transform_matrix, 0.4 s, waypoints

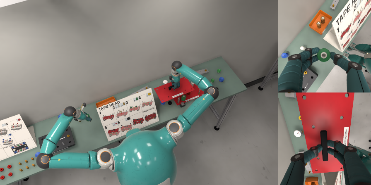R 416 -432 1063, 0 0 -100, -100 0 0, 9, tips 0 -13 144, 12 12 146, -12 13 146. L 390 251 1122, 24 -32 -92, -83 -56 -2, 25, tips 0 21 145, 12 -21 146, -12 -22 146. Base. Camera -518 184 2639, 52 -18 -83, -39 -92 -4
right matrix: 0.002 -1.000 0.004 0.416 -1.000 -0.002 0.001 -0.432 -0.001 -0.004 -1.000 1.063; gripper: 0.009; thumb: 0.000 -0.013 0.144; index: 0.012 0.012 0.146; middle: -0.012 0.013 0.146
left matrix: 0.507 -0.826 0.245 0.390 -0.762 -0.562 -0.320 0.251 0.402 -0.024 -0.915 1.122; gripper: 0.025; thumb: 0.000 0.021 0.145; index: 0.012 -0.021 0.146; middle: -0.012 -0.022 0.146
base: 0.000 0.000 0.000

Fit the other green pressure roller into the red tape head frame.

right matrix: 0.002 -1.000 0.003 0.416 -1.000 -0.002 0.001 -0.432 -0.001 -0.003 -1.000 1.065; gripper: 0.000; thumb: 0.000 0.025 0.118; index: 0.012 -0.022 0.125; middle: -0.012 -0.020 0.127
left matrix: 0.134 -0.988 0.079 0.314 -0.904 -0.154 -0.398 0.138 0.406 -0.018 -0.914 1.106; gripper: 0.010; thumb: 0.000 0.005 0.139; index: 0.012 -0.008 0.142; middle: -0.012 -0.010 0.143
